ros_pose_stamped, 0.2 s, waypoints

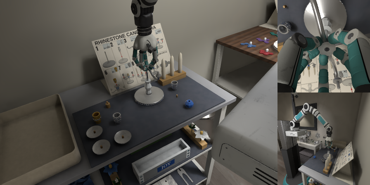R 644 -103 1028, 0 0 -100, 100 6 0, 25, tips 0 -17 147, 24 -7 146, 15 21 146, -11 15 146, -15 -4 146. Base. Camera 85 414 1437, 63 -50 -59, -68 -73 -10
pose: {position: {x: 0.6444, y: -0.1033, z: 1.0285}, orientation: {x: -0.685, y: -0.729, z: 0.000, w: 0.000}}
gripper: {position: 0.0248}
thumb: {thumb_x: 0.0000, thumb_y: -0.0167, thumb_z: 0.1467}
index: {index_x: 0.0236, index_y: -0.0068, index_z: 0.1456}
middle: {middle_x: 0.0149, middle_y: 0.0212, middle_z: 0.1463}
ring: {ring_x: -0.0113, ring_y: 0.0148, ring_z: 0.1464}
little: {little_x: -0.0149, little_y: -0.0043, little_z: 0.1456}
base: {forward: 0.0000, left: 0.0000, turn_left: 0.000}

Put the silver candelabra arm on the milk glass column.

pose: {position: {x: 0.6449, y: -0.1036, z: 1.0245}, orientation: {x: -0.685, y: -0.729, z: -0.001, w: 0.001}}
gripper: {position: 0.0105}
thumb: {thumb_x: 0.0000, thumb_y: 0.0001, thumb_z: 0.1368}
index: {index_x: 0.0037, index_y: 0.0008, index_z: 0.1339}
middle: {middle_x: 0.0009, middle_y: 0.0013, middle_z: 0.1334}
ring: {ring_x: 0.0027, ring_y: -0.0032, ring_z: 0.1324}
little: {little_x: 0.0041, little_y: 0.0014, little_z: 0.1327}
base: {forward: -0.0001, left: -0.0001, turn_left: 0.000}
